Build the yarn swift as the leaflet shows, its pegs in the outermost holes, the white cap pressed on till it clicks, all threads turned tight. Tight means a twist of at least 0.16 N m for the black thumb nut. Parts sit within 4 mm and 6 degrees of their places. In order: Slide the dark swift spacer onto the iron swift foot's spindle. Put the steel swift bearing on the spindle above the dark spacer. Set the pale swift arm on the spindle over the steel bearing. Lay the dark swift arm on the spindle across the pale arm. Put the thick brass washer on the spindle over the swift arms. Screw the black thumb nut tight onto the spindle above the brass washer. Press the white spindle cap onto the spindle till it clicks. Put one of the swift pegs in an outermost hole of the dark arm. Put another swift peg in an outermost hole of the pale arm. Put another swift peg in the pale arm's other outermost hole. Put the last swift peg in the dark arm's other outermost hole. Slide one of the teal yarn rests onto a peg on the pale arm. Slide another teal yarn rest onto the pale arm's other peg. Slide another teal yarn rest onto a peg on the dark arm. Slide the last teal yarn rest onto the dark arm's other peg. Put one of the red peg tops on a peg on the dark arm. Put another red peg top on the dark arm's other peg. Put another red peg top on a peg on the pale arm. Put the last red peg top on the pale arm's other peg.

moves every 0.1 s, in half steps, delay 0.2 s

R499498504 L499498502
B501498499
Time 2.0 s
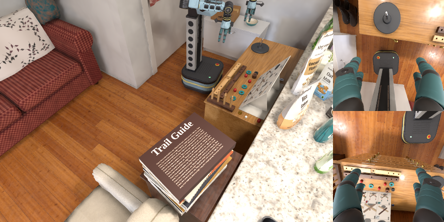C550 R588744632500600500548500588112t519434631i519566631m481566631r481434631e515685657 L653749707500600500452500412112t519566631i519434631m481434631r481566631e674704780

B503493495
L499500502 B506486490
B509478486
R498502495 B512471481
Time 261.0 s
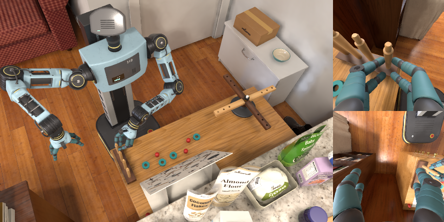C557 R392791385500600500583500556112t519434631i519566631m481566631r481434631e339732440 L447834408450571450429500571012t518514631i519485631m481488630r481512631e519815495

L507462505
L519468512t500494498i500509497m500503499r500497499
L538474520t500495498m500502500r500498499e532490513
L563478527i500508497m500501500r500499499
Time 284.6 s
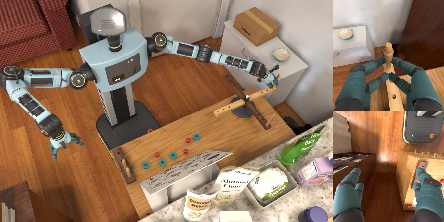C557 R393791385500600500583500556112t519434631i519566631m481566631r481434631e339732440 L669816509569570519527500404010t518513631i519486631m481494627r481507627e561780529

L498512500
L498512500
L498508500
hold
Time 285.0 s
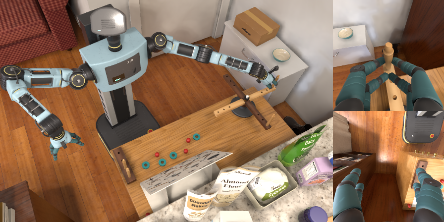C557 R393791385500600500583500556112t519434631i519566631m481566631r481434631e339732440 L669818509569570519527500404010t518513631i519486631m481494627r481507627e560781528

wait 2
Lt500496499i500507498m500502500r500498500
Lt499500500i500499500m500501500r500501500
Lt500502500i500498500m500498500r500502500
Lt500504500i500496500m500496500r500504500
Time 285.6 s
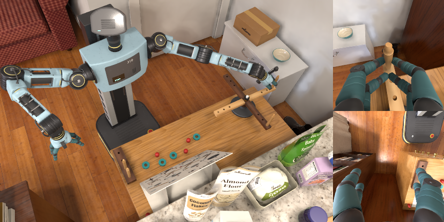C557 R393791385500600500583500556112t519434631i519566631m481566631r481434631e339732440 L669819509569570519527500404012t518514631i519485631m481493628r481507628e560781528

Lt501509500i500492500m500489501r500509501
Lm500488502r500511502
Lm500489503r500510503
Lm500493502r500508502
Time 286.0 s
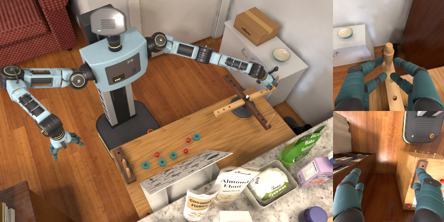C557 R393791385500600500583500556112t519434631i519566631m481566631r481434631e339732440 L669819509569570519527500404027t519521631i519479631m481485629r481515629e560781528

Lm500495501
hold
hold
hold
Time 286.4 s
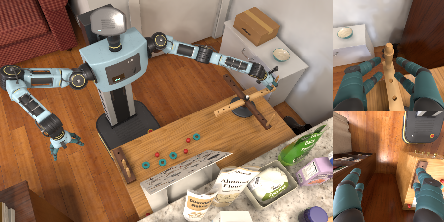C557 R393791385500600500583500556112t519434631i519566631m481566631r481434631e339732440 L669819509569570519527500404030t519523631i519476631m481477631r481522631e560781528

L477492494t500498500i500504499m500503500r500498500
L457486489t500495498i500509497m500508498r500492498e490514557
L444484482500504500500t500498500i500503499m500502500r500498500
L445484474500510500500t500501501i500499501m500499501r500501501
L445486456500518502500t500502501
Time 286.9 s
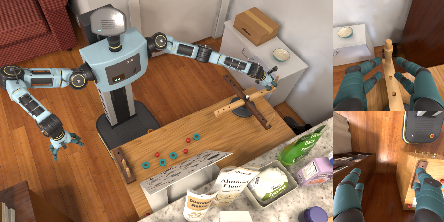C557 R393791385500600500583500556112t519434631i519566631m481566631r481434631e339732440 L664817507569570519527500404022t519520630i519481630m481481630r481519630e559783536

L443484438500526502500
L437484418500532502500
L431484407500536502500i500499500
L425486400498538502500e498498514
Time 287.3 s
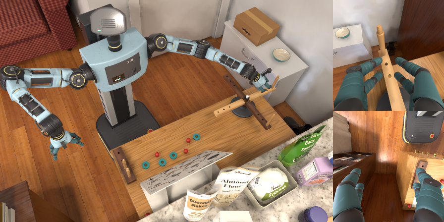C557 R393791385500600500583500556112t519434631i519566631m481566631r481434631e339732440 L654815498571570511515501401026t519522631i519479631m481479631r481521631e558784544

L423486400498540502500
L419488402498542500500
L415490403500542500500
L409490407500540502500
